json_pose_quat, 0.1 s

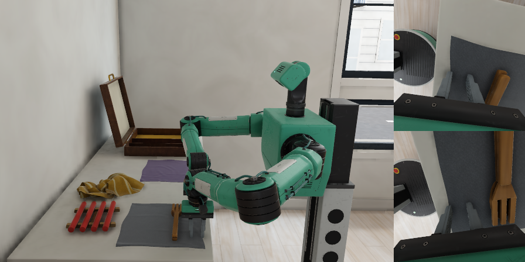R 438 66 13, 0 1 -100, 100 0 0, 29. L 440 246 13, 0 -1 -100, 100 0 0, 29. Base. Camera 465 1367 686, -2 -97 -25, -100 1 2
{"right": {"position": [0.438, 0.066, 0.013], "rotation": [0.004, -0.707, -0.707, -0.003], "gripper": 0.029}, "left": {"position": [0.440, 0.246, 0.013], "rotation": [0.005, 0.706, 0.708, -0.001], "gripper": 0.029}, "base": [0.000, 0.000, 0.000]}

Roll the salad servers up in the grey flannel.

{"right": {"position": [0.440, 0.065, 0.011], "gripper": 0.024}, "left": {"position": [0.442, 0.246, 0.011], "rotation": [0.005, 0.706, 0.708, -0.002], "gripper": 0.024}}
